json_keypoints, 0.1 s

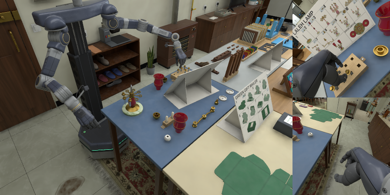R 548 -360 153, 7 40 -91, 98 -20 -1, 24, tips 15 19 124, 15 74 125, 7 44 74, -10 40 66, -21 39 59. L 483 547 109, 0 0 -100, -93 37 0, 12, tips 15 -27 124, 15 -66 125, 7 -43 74, -10 -40 66, -22 -39 60. Base. Camera 1230 -719 917, -52 58 -63, 75 66 0
{"right": {"points": [538.9, -407.7, 262.6, 525.8, -355.5, 153.0, 569.4, -364.5, 152.6], "thumb": [14.7, 19.2, 124.3], "index": [15.2, 73.7, 125.1], "middle": [6.5, 43.6, 73.8], "ring": [-10.0, 40.4, 66.0], "little": [-21.1, 39.5, 59.3]}, "left": {"points": [483.2, 546.9, 229.2, 468.0, 553.0, 109.3, 498.0, 541.2, 109.2], "thumb": [15.3, -27.4, 124.2], "index": [15.1, -66.1, 125.5], "middle": [6.7, -43.1, 73.9], "ring": [-9.8, -40.1, 65.7], "little": [-21.6, -39.3, 59.6]}, "base": [0.0, 0.0, 0.000]}

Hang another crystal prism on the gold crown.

{"right": {"points": [539.2, -407.6, 262.4, 526.3, -355.3, 152.9, 569.5, -364.2, 152.5], "thumb": [14.8, 19.2, 124.2], "index": [15.2, 74.3, 124.9], "middle": [6.5, 43.2, 73.7], "ring": [-10.0, 40.5, 65.3], "little": [-20.9, 39.5, 59.4]}, "left": {"points": [483.8, 547.0, 206.8, 469.0, 553.2, 86.8, 498.6, 541.3, 86.8], "thumb": [15.8, -27.8, 124.2], "index": [15.6, -66.0, 125.4], "middle": [6.6, -42.8, 73.7], "ring": [-9.8, -40.2, 65.3], "little": [-21.2, -39.4, 58.9]}, "base": [-0.2, 0.1, 0.000]}
